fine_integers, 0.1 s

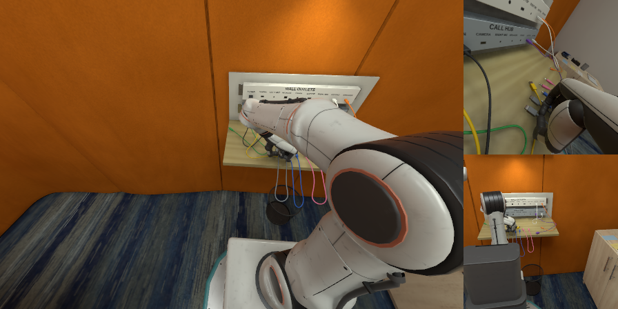R 505 -20 881, 5 -3 -100, 10 -99 3, 0, tips 25 57 153, 26 78 155, 9 62 96, -14 59 85, -30 57 77. Base. Camera 19 162 1418, 67 4 -74, 7 -100 0
50549,-2041,88070,31061,1500,689,0,2496,5685,15276,2649,7771,15491,932,6182,9585,-1389,5899,8501,-3029,5693,7701,0,0,0

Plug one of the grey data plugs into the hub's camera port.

51448,-2236,89515,31037,1474,704,0,2492,5920,15224,2648,7520,15445,929,6187,9658,-1402,5912,8494,-2976,5710,7706,18,11,3
